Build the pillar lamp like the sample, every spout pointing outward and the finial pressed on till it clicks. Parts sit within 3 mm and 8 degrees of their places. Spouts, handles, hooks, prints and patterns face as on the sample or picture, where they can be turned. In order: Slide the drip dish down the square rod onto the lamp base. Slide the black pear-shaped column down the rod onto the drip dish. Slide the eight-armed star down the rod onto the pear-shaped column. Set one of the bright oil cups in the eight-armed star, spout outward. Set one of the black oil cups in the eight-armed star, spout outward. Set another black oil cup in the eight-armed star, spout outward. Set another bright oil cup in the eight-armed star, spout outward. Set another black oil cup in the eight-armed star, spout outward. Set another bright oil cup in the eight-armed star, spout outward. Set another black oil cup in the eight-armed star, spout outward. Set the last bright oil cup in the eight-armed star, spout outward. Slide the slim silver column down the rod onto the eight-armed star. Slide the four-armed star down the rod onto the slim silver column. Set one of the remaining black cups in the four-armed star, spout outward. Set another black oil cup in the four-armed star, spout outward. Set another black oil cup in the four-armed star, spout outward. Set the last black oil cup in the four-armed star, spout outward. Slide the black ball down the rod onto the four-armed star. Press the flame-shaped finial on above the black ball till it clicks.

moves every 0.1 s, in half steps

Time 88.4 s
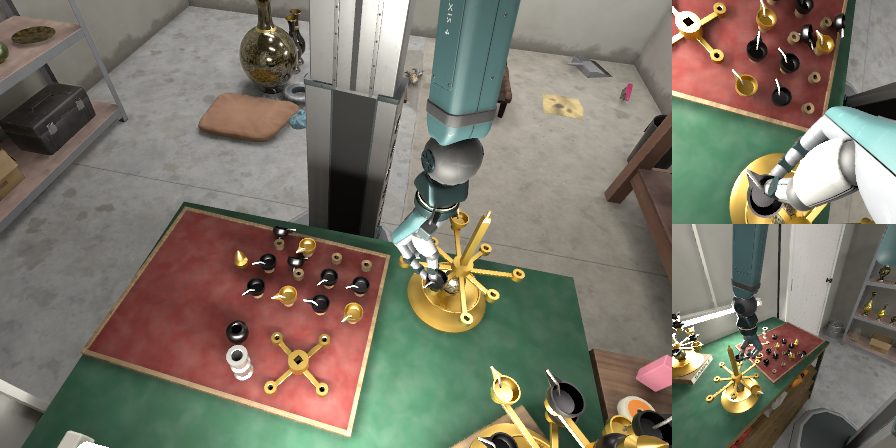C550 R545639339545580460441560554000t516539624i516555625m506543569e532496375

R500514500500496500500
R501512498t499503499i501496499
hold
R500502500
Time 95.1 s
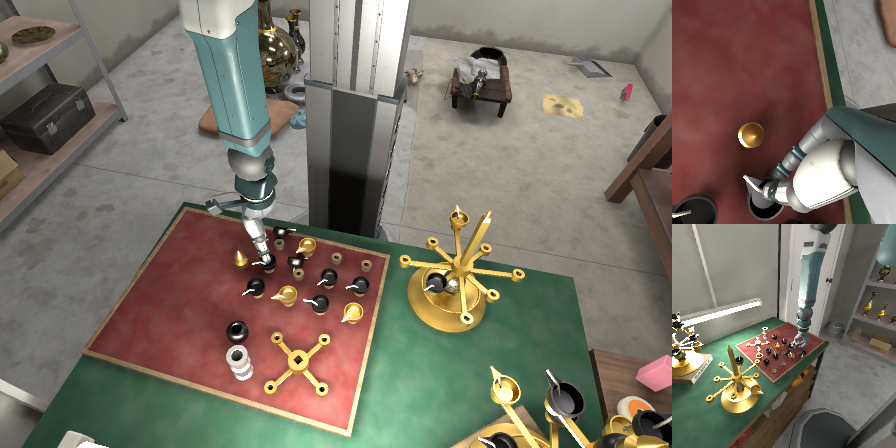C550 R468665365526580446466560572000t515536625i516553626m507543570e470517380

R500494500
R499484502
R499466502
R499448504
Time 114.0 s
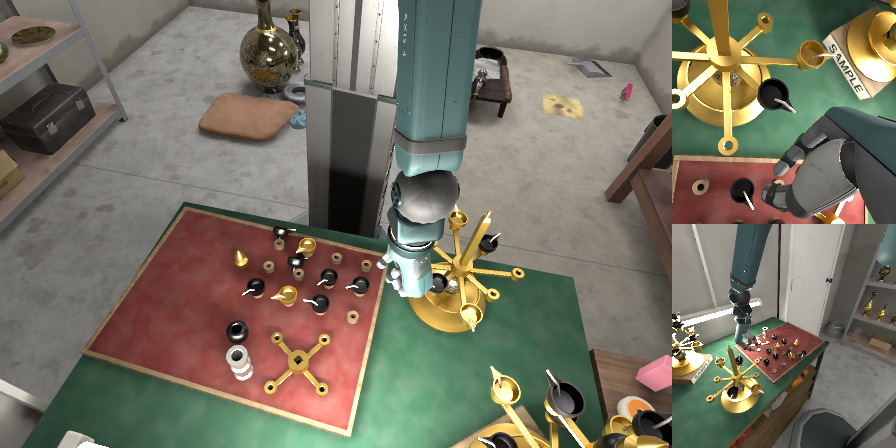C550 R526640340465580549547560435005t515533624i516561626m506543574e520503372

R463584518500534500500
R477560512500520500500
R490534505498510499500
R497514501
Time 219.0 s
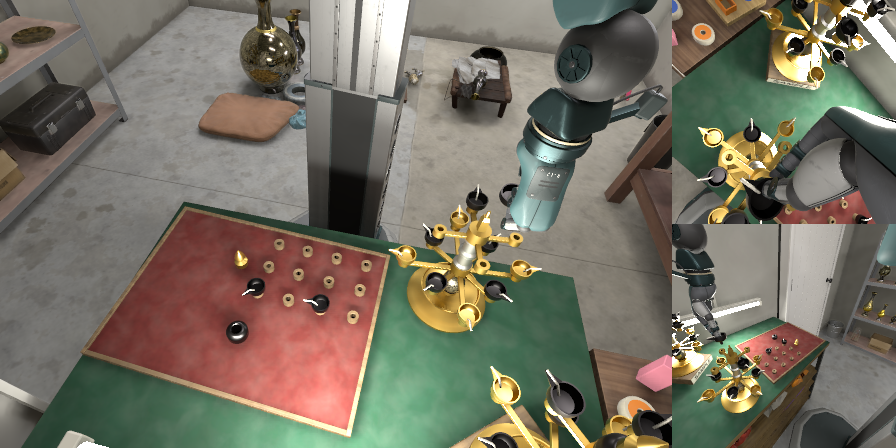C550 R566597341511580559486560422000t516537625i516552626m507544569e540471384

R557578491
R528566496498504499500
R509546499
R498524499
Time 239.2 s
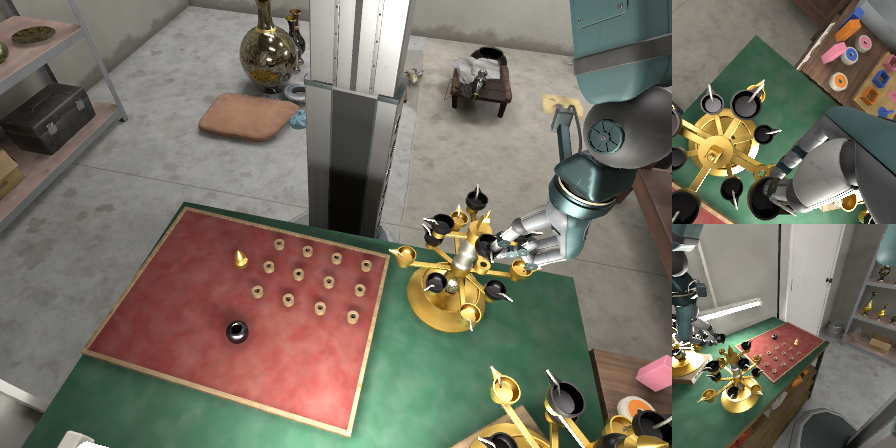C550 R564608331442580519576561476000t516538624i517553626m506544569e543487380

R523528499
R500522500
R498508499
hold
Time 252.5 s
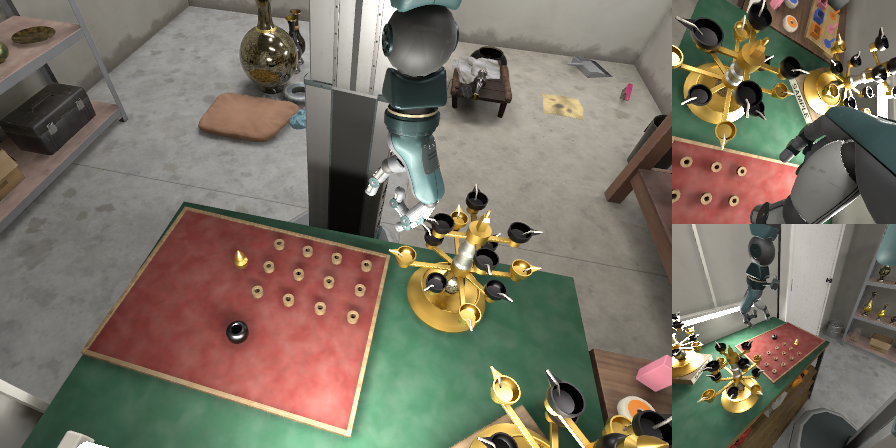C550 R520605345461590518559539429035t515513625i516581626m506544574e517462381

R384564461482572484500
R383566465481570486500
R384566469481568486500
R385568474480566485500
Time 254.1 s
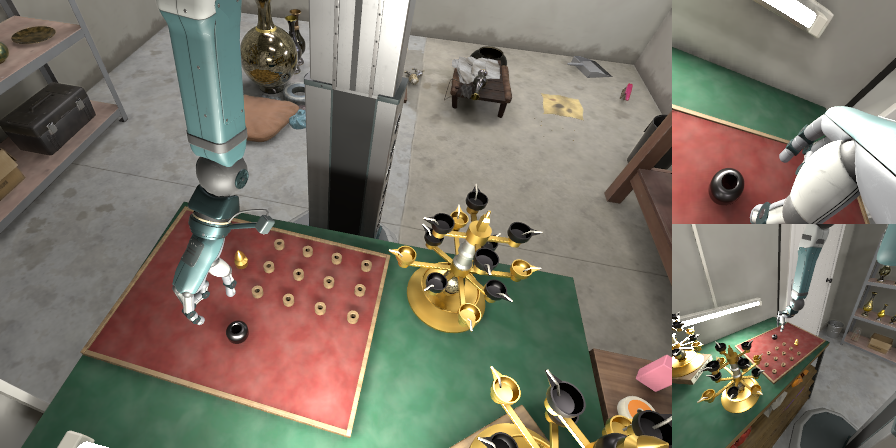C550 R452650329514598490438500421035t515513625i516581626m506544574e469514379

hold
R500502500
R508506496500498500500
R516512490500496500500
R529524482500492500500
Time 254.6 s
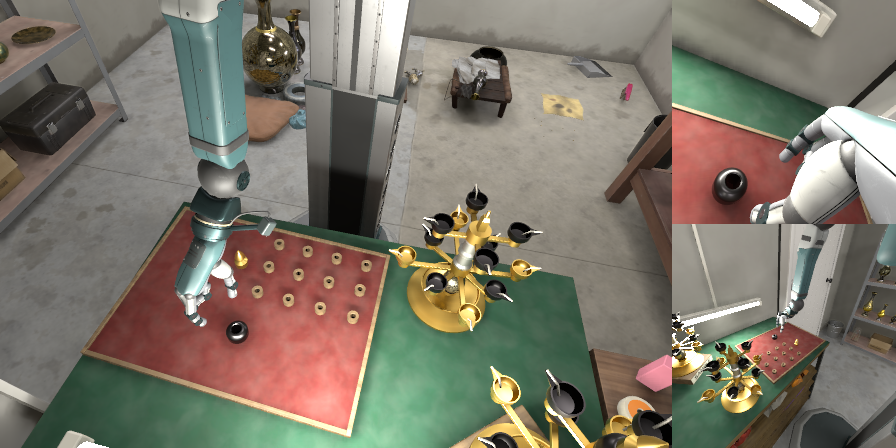C550 R453651328514598490439500421035t515513625i516581626m506544574e470515379

R538534474500490500500
R533540477500492500500
R521540486
R510540495498498499500
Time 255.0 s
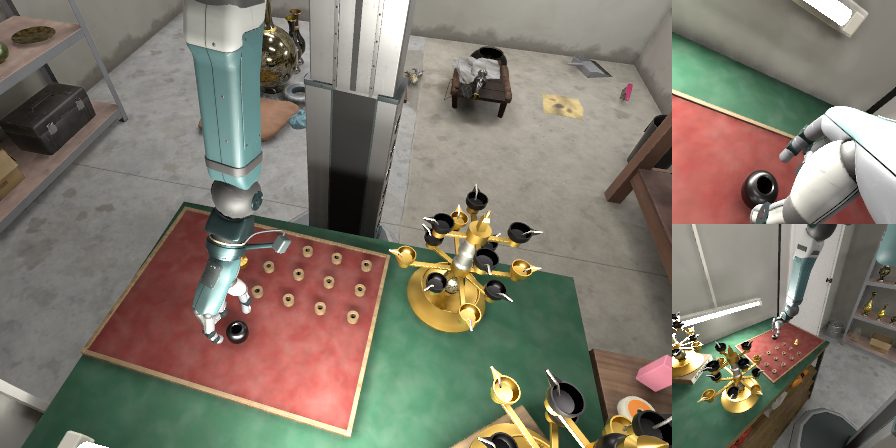C550 R459658324515599491443501418035t515513625i516581626m506544574e475524379

R503536497
R500530500
R500524500
R500514500
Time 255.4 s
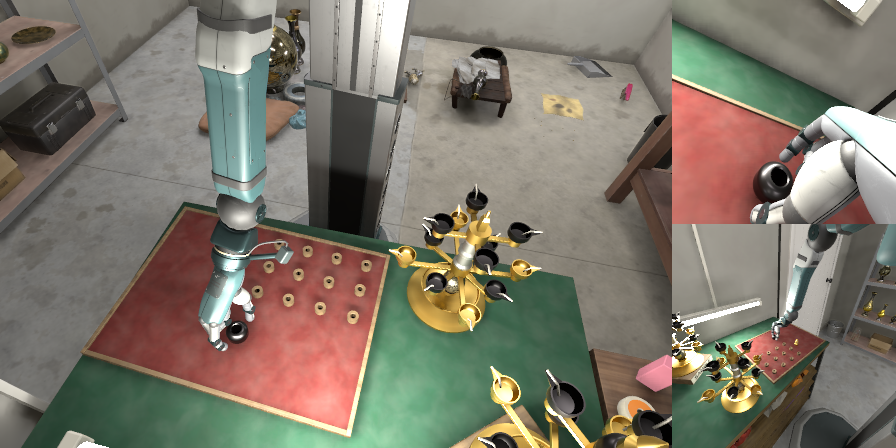C550 R460666324515598490443500418035t515513625i516581626m506544574e476531381

hold
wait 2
Rt500507500i500495500
hold
Ri500495500
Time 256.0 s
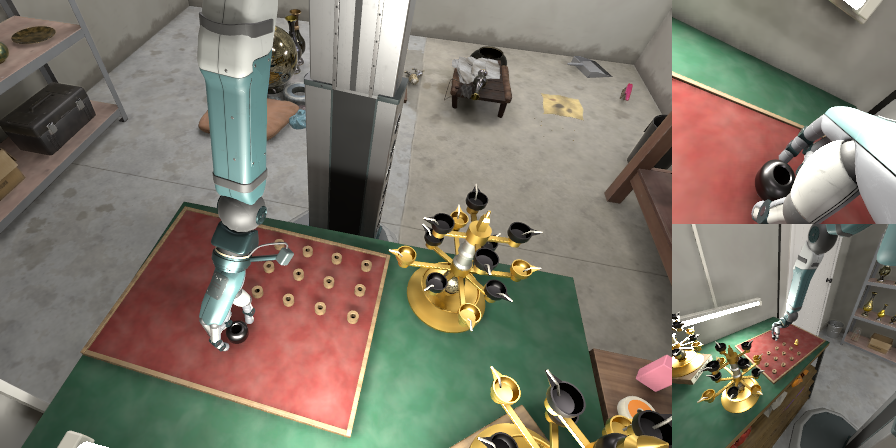C550 R460666324515598490443500418029t515517625i516577626m506544574e476532382

Rt500505500i500495500
Rt500504500i500495500
Rt500504500i500495500
Rt500499500i500494500
Rt500504499i500496499
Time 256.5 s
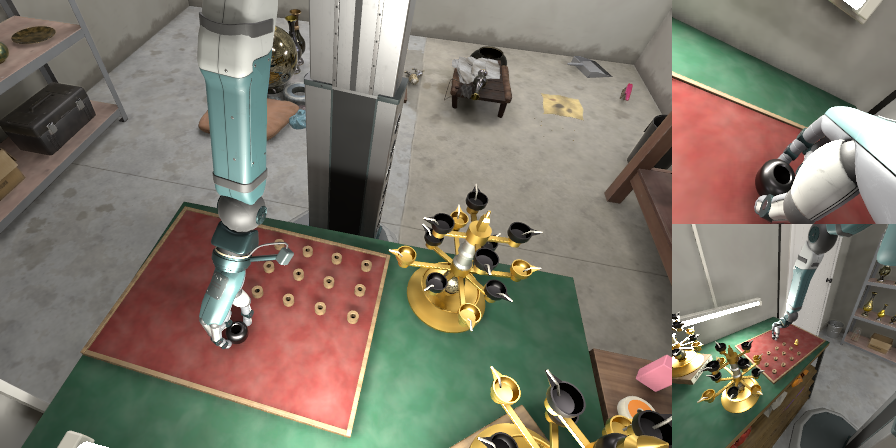C550 R460666323515598490443500418023t515520625i516572626m506544574e476532382

Rt500510498i500491498m500500498
Rt501517496i501486496m500500497
Rt501517496m500500497
Rt501517496i502484496m500500497
R500496500m500500497
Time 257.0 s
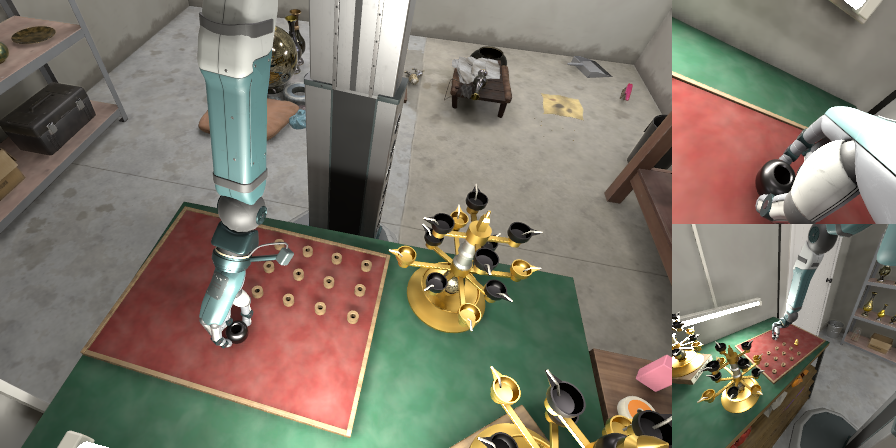C550 R460666324515598490443500418020t515522624i515571625m506544570e476532382

R500488500m500500497
R500474500m500500497
R498458499
R500446500m500500497
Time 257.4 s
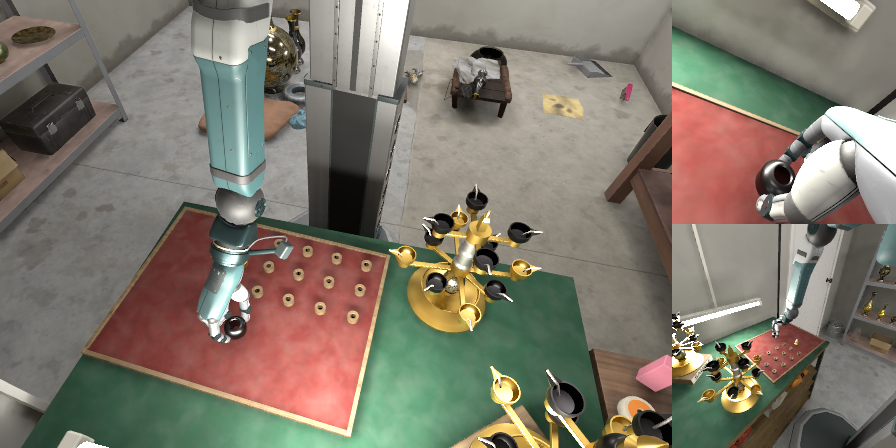C550 R460660324514598490443500418020t515522624i515571625m506544567e476527380

R500438500
R500444500m500500497
R500458500
R500476500
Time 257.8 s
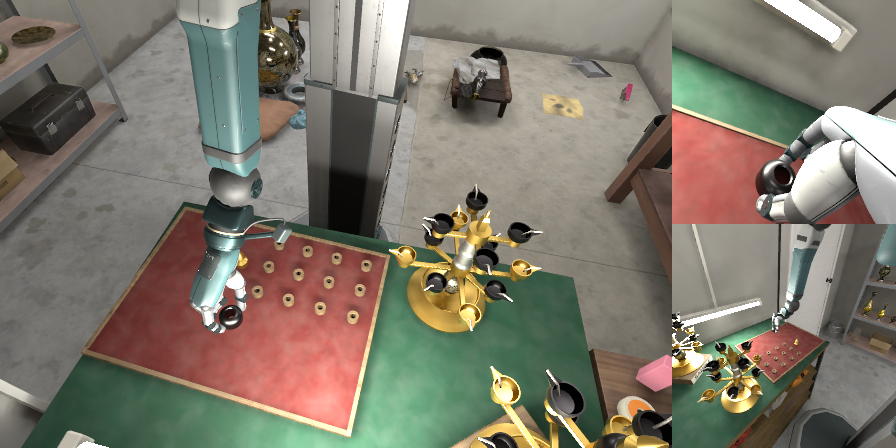C550 R460651324514598490443500418020t515522624i515571625m506544564e475515377

Rm500501499
hold
hold
hold
R508488501500498500500
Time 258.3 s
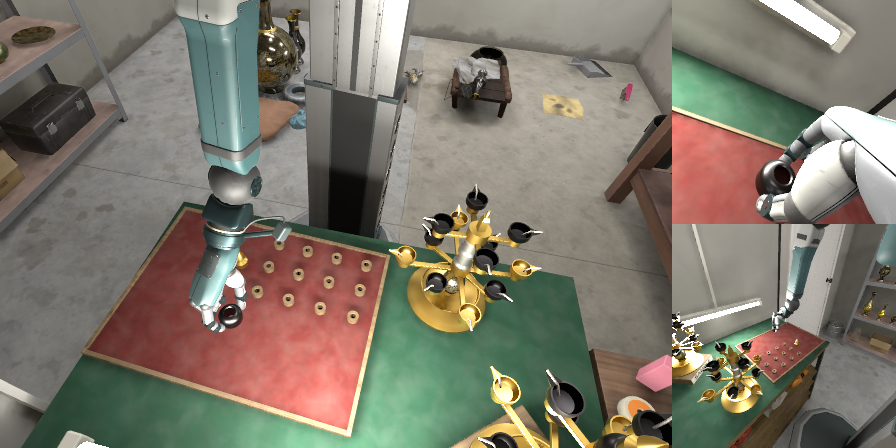C550 R460650324515598490443500418020t515522624i515571625m506545563e475514377

R520474502500496500500
R546456502500490500500
R568444505500486500500
R591434506500482500500
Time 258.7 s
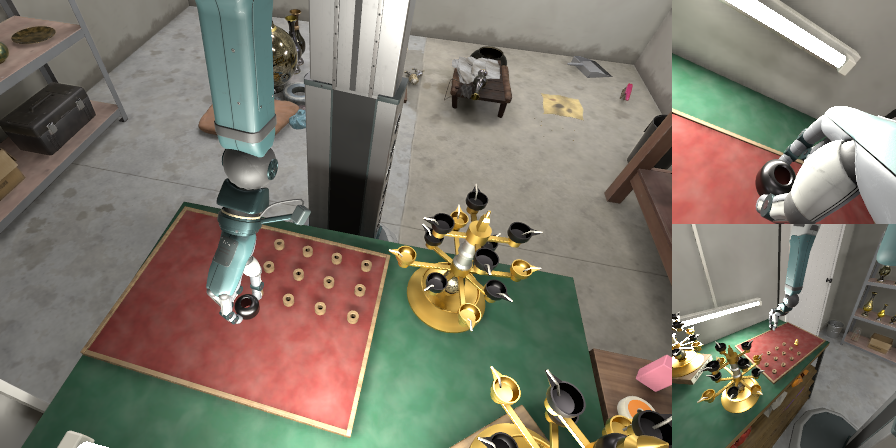C550 R470641325515599491450500414020t515522624i515571625m506545563e479506375

R604430510500480500500
R611428512500478500500
R615430514501476498500
R617432516503476499500
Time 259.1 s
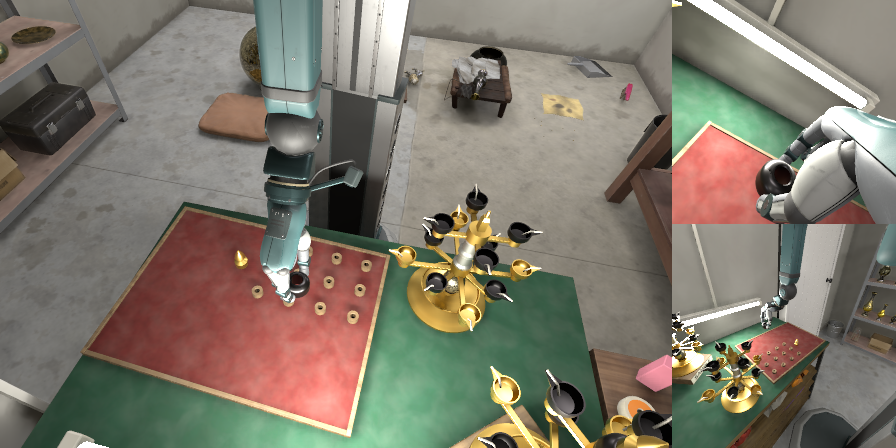C550 R492627327516599493464500407020t515522624i515571625m506545563e491490372

R619434517501476498500
R619436521500474500500
R620438524500474500500
R622440526501472498500
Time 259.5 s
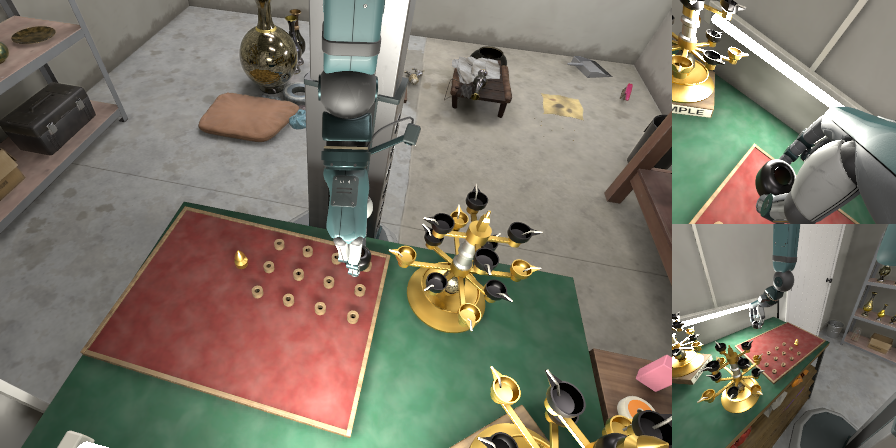C550 R515614332517599496481500402020t515522624i515571625m506545563e506477374

R621442528501472498500
R621444530501472498500
R622446533501472498500
R623448537501472498500
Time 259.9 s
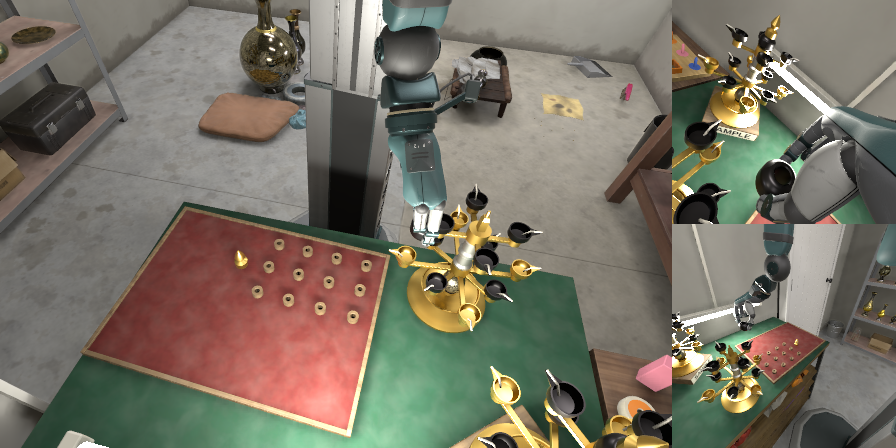C550 R539603339517599500501500400020t515522624i515571625m506545563e521466380

R621454541500470500500
R613464540500472500500
R598476535503476499500
R567496526503484499500
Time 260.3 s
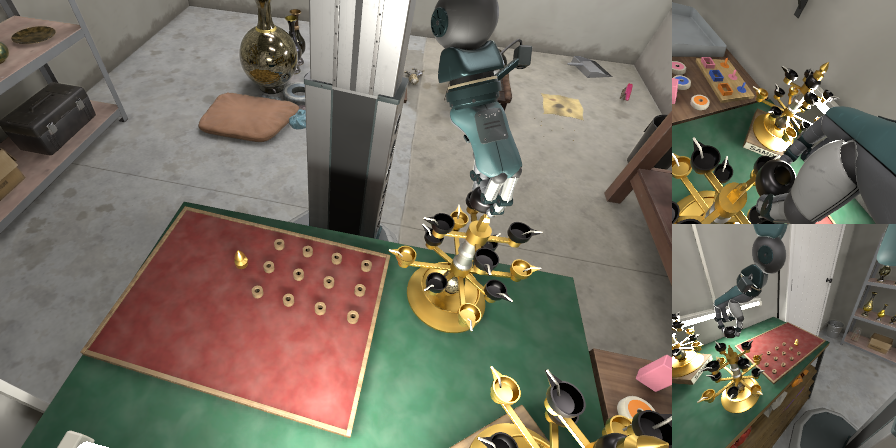C550 R559596346517599503519500402020t515522624i515571625m506545563e534459387

R538510514
R517512507
hold
R502500501
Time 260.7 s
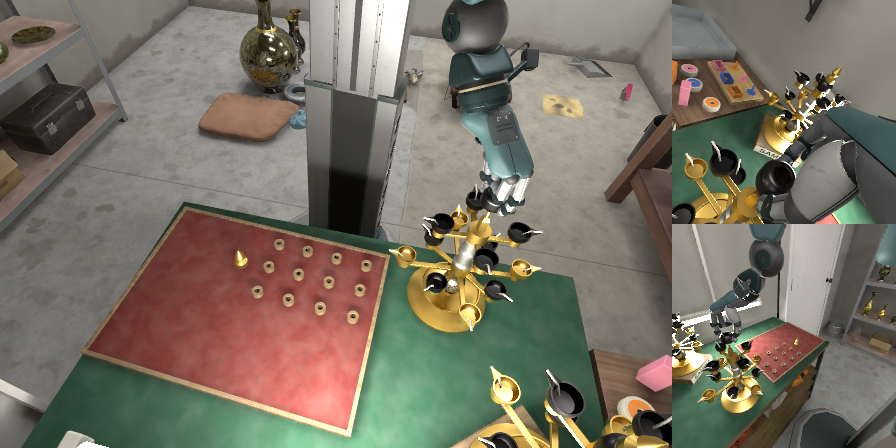C550 R562598347517598504521500402020t515522624i515571625m506545563e537460388

hold
R500500500
R501506498
R501512498
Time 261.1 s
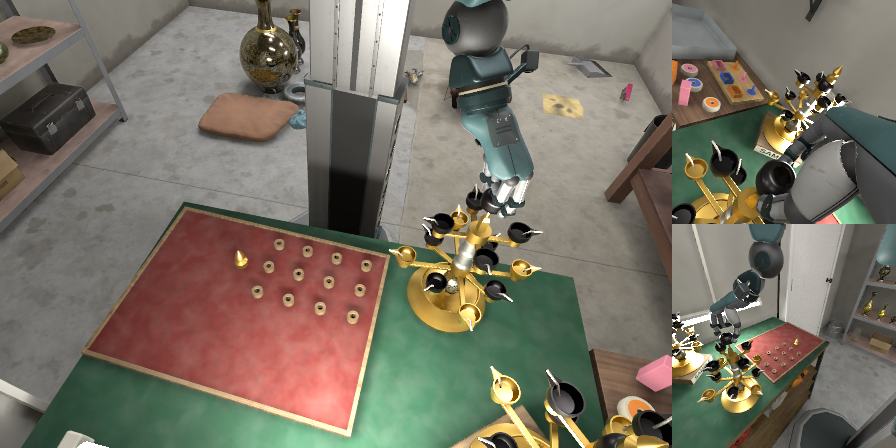C550 R563599347517598504521500402020t515522624i515571625m506545563e537461387

R498516499
R498518499
R498518499
R500518500
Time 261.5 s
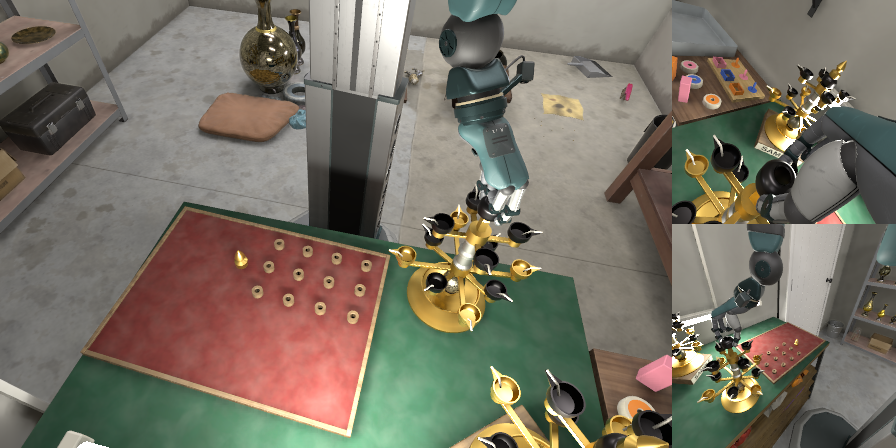C550 R563603347517598504521500402020t515522624i515571625m506545563e538465386

R499518502
R499518502
R500516500
R500514500
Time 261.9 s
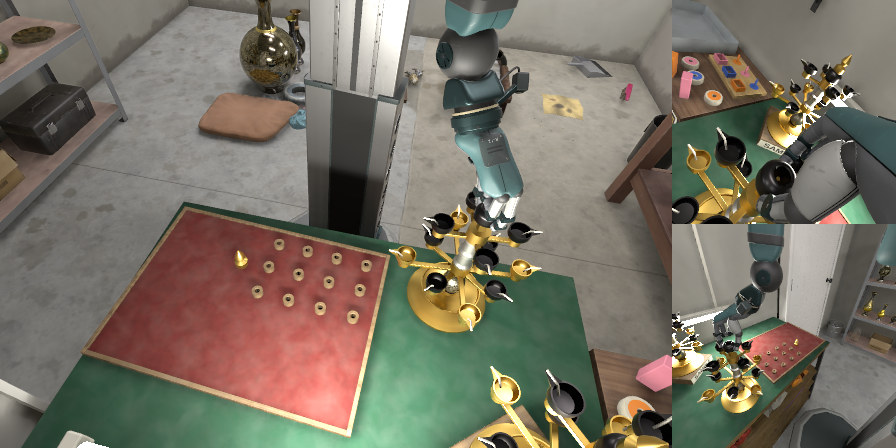C550 R563607347517598504521501402020t515522624i515570625m506545563e539468384

R500508500
hold
hold
hold
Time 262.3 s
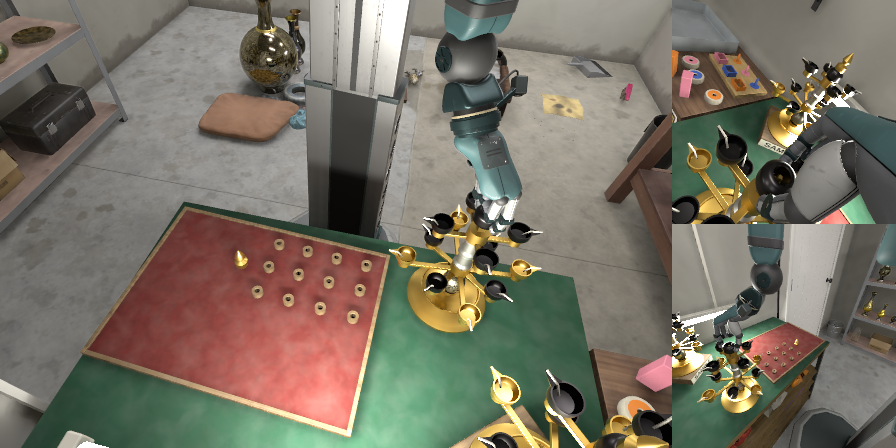C550 R563608347517598504521500402020t515522624i515571625m506545563e539469384

R498506499
R498514499
R500520500
R500518500
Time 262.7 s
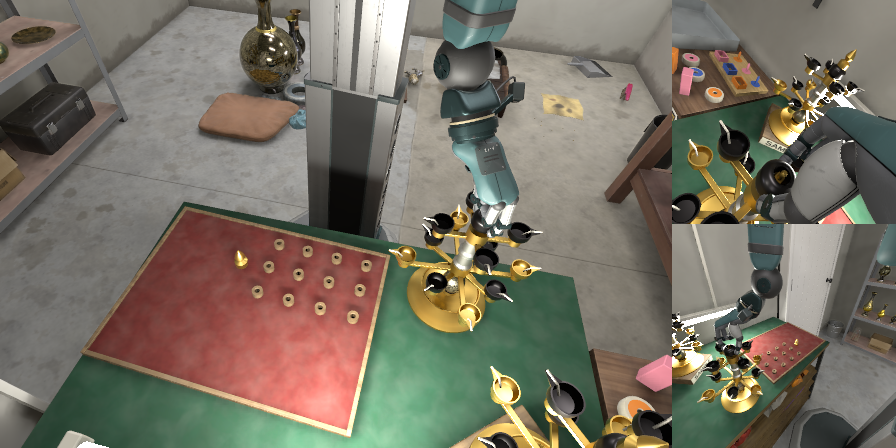C550 R563611347517598504521500402020t515522624i515571625m506545563e539472383

hold
R498502499
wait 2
R500500500t500508499i501492499
Rt499500500i500500501
Rt500498500i500502500
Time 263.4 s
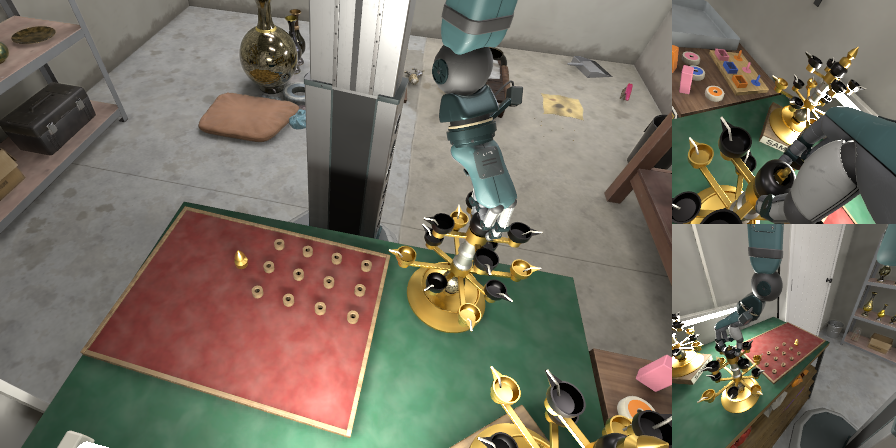C550 R563612347517598504521500402022t515521624i515571626m506545563e540473383

Rt500496500i500504500
Rt500491500i500510499m500499503
Rt500491500m500499507
Rt500495500i500506500m500498507
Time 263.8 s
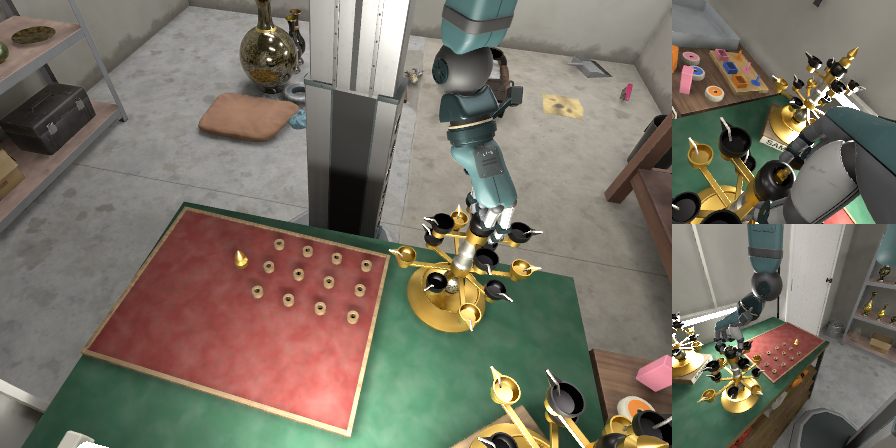C550 R563612347517598504521500402033t515514625i515580625m506544566e539473383

Rm500500507
Rm500500505
hold
R500494500
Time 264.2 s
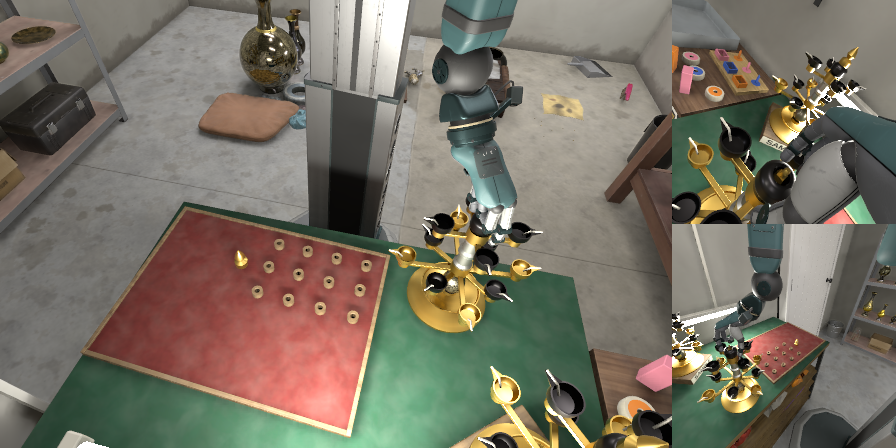C550 R563612347517598504521500402035t515512624i515582626m506543573e539473383

R500484500m500500501
R500470500
R500456500
R500452500
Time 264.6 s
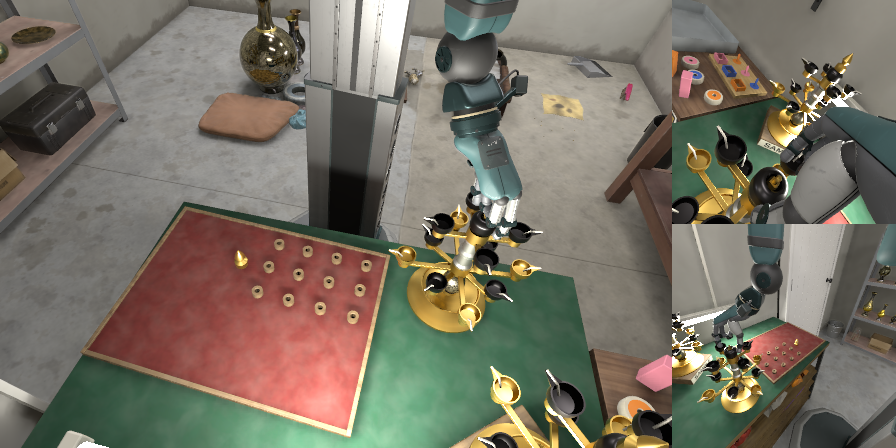C550 R563606347517598504521500402035t515512624i515582626m506543574e539468384

R500460500
R499476502
R500490500
hold
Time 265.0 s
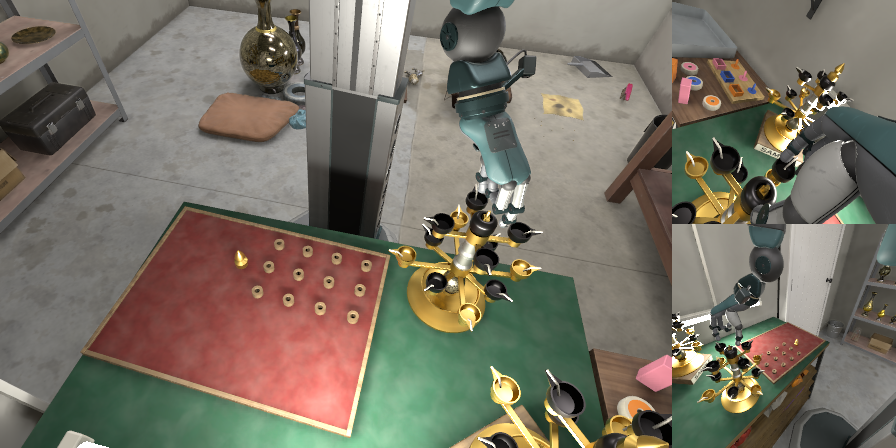C550 R563601347517598504521500402035t515512624i515582626m506543574e538463387

hold
hold
R487496500t500505500i500495500
R473494500499504502500
R446500499499508502500i500495500
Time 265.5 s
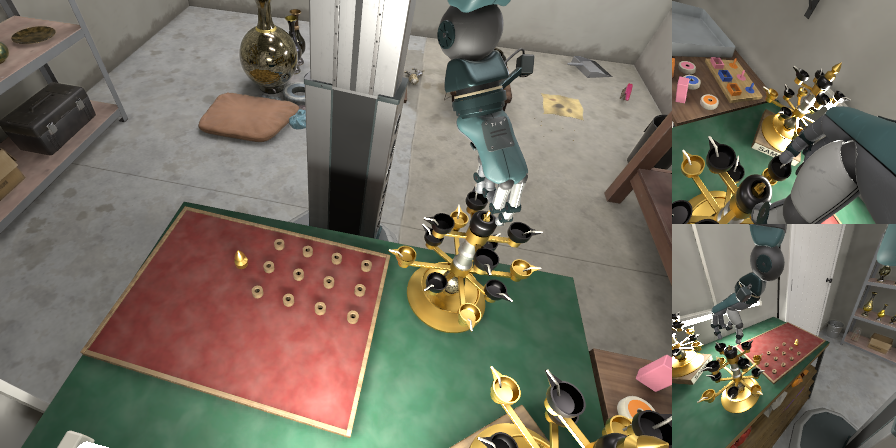C550 R560600347517599504520500402031t515515625i515578626m506543574e536462386

R422510500499512504500t500504500i500494500
R397520501499518504500t500504500
R384526503499520504500t500504500
R377530505498522506500i500496499
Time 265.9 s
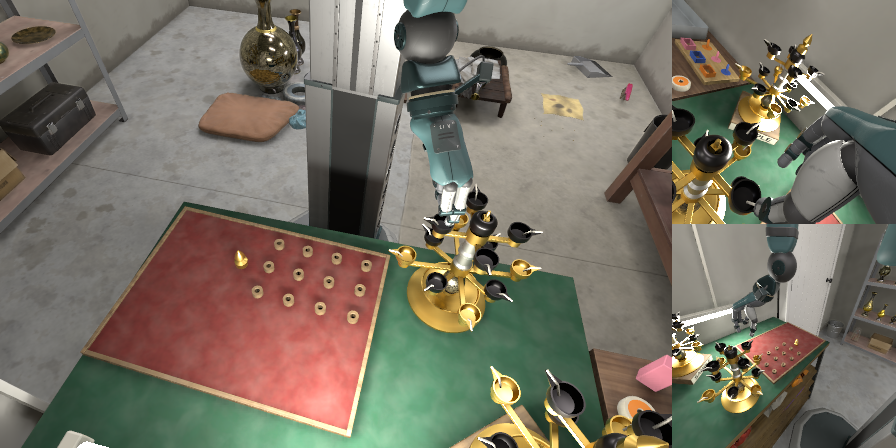C550 R542604347515599501508500400024t515520625i515573626m506543574e526464381

R376534509500522506500t501508498i501491498m500500498
R377538511500524506500t500501500i500501500m500501500
R378540514501524504500i500503501m500500501
R377540517500526506500m500500501
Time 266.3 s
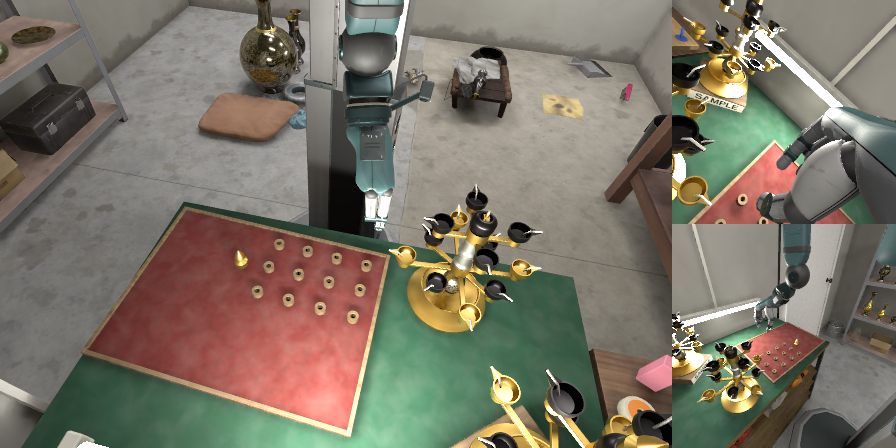C550 R517611349511599499492500400020t515523624i515571625m506544574e511471376

R378542520500526506500
R379544522500526506500
R381546525500524506500
R382548527502524507500
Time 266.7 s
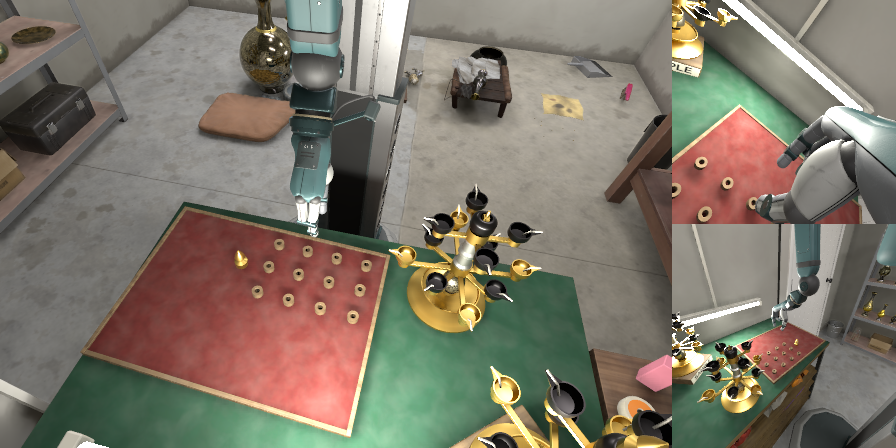C550 R494620353507600497474499403021t515522625i515572626m506544574e492480374

R383550530503526505500
R385552533503526505500
R388554536503526505500
R390556536503524505500
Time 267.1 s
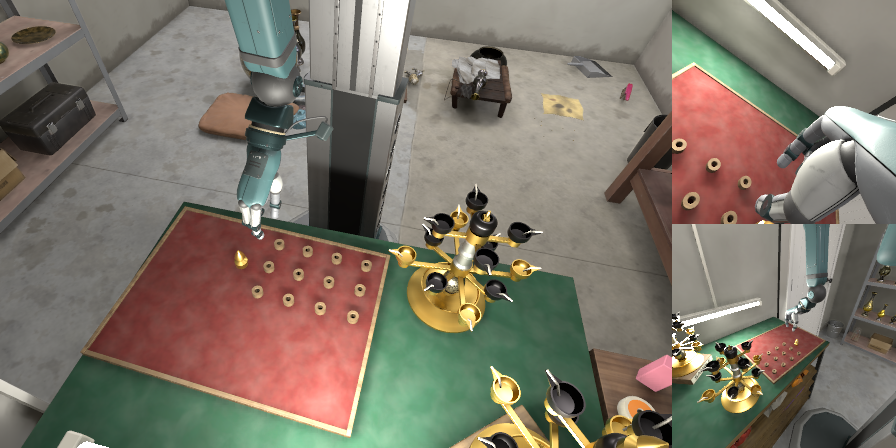C550 R471631359504600498457500409021t515522625i515572626m506544574e474491377

R394558537503524505500
R405554535503520505500
R420548533503516505500
R442536525501512503500
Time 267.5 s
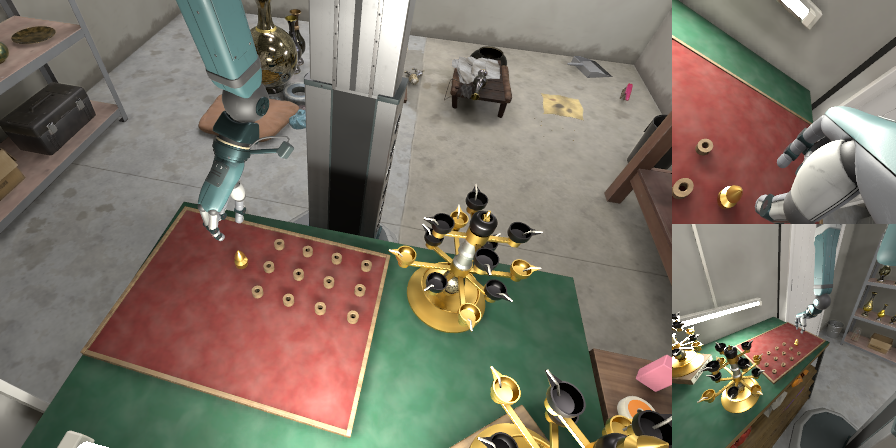C550 R452642366501600500445500417021t515522625i515572626m506544574e459502384

R463524518501508503500
R481512508
hold
hold
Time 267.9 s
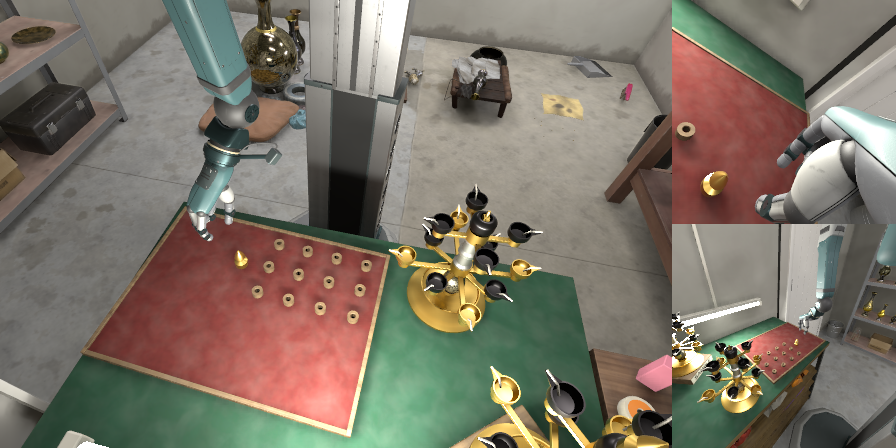C550 R447645368500600500442500419021t515522625i515572626m506544574e456505386

hold
R510506495500498500500
R521516488500494500500
R536532480500490500500
R541544475500488500500
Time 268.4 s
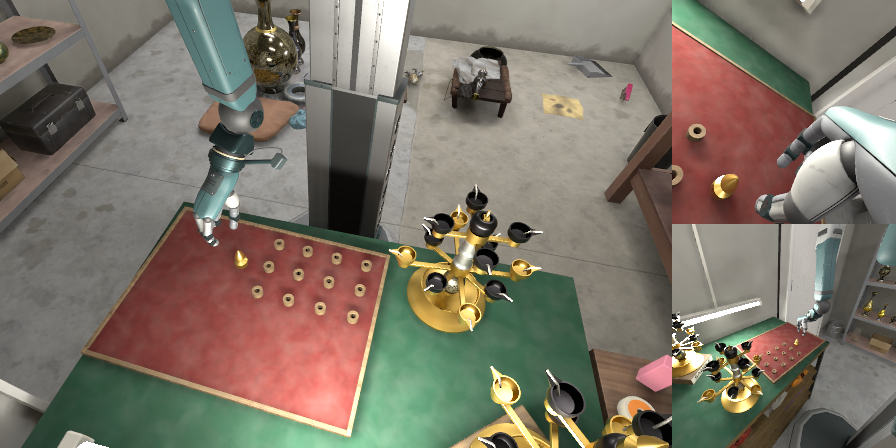C550 R451649366500600500445500416021t515522625i515572626m506544574e459508384

R533548481500490500500
R516546488
R505542497
R503540499
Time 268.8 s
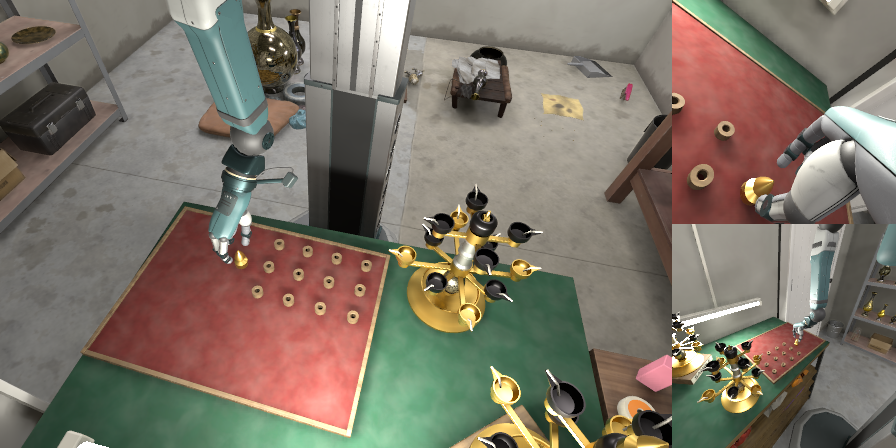C550 R455658363500600500449500414021t515522625i515572626m506544574e463517384

R502538501
R502530501
R500518500
hold
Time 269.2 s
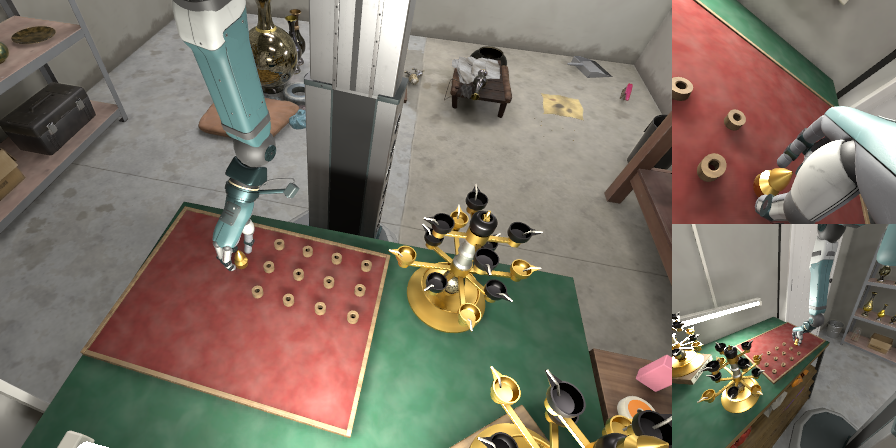C550 R455664363500600500449501414021t515522625i515572626m506544574e463524385

hold
hold
Rt500506500i500494500
hold
Rt500506500i500494500
